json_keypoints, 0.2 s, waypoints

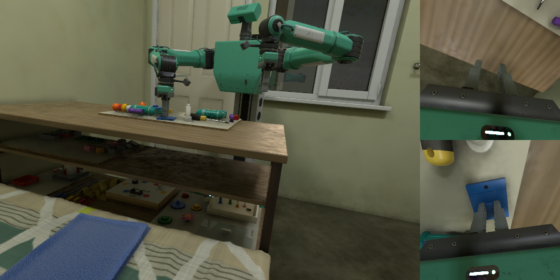R 699 -50 790, 0 0 -100, 88 47 0, 14. L 599 340 930, -1 0 -100, -87 -50 1, 30. Camera 1447 623 921, -84 -49 -23, -52 85 8
{"right": {"points": [699.3, -49.6, 909.6, 684.5, -57.7, 789.6, 714.4, -41.7, 789.6]}, "left": {"points": [600.2, 339.9, 1050.2, 577.4, 327.0, 930.4, 620.7, 352.1, 929.9]}}

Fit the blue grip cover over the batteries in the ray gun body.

{"right": {"points": [698.5, -49.0, 909.6, 685.7, -57.1, 789.6, 712.1, -42.9, 789.6]}, "left": {"points": [600.6, 340.8, 1050.8, 578.1, 327.7, 931.0, 621.3, 352.8, 930.6]}}
